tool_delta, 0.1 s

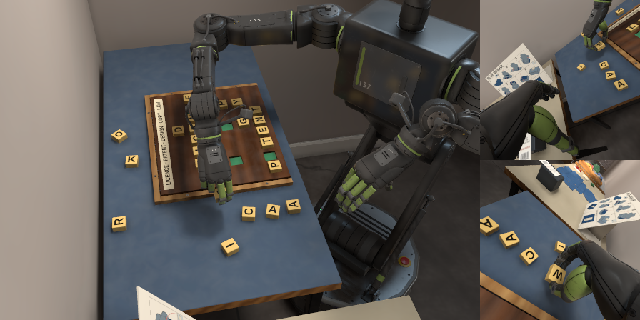R -42 937 817, -1 100 -1, 26 0 -97, 29, tips 15 25 124, 24 70 125, 7 69 125, -10 43 56, -22 42 51. L 272 795 691, -1 100 -1, 95 1 32, 96, tips 15 12 123, 21 -106 124, 4 -106 125, -13 -107 122, -28 -104 102. Base. Camera 1016, 0 71 70, 100 0 0

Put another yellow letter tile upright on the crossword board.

R519462501499501457485t501515496i499493499m500492498r500500500l501499500 L500500500 B500500500
